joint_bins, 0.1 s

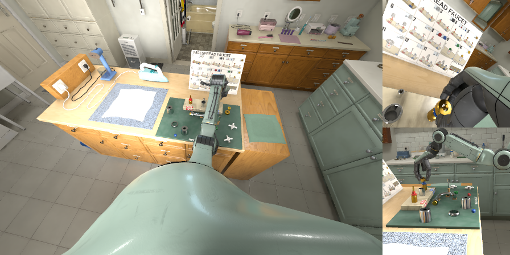R joints 25 39 79 -12 -83 17, 730 -324 116, 0 0 -100, 72 -70 0, 30, tips 20 31 148, 31 80 150, 8 80 150, -13 52 68. Torso joints 654. Camera 100 -13 762, 55 -10 -83, -18 -98 0

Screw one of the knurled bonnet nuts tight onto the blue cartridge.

126 127 126 122 129 138 35 128 128 128 128 128 128 128 128 128 128 128 128 128
